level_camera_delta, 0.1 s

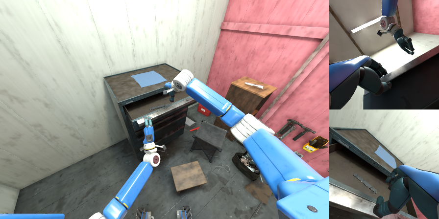R 24 400 574, -5 99 15, -33 -16 93, 29, tips 16 16 107, 16 78 107, 7 43 74. L -103 484 458, -25 -3 97, -1 100 3, 11, tips 17 -34 123, 22 -60 124, 5 -61 124. Base. Head -2 41. Camera 1403, 0 66 75, 100 0 0

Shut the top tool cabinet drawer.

R508496475517500506501t500500500i500500500m500500499 L470503546498500499489t505474489i498518493m499509496 B500500500 E500500
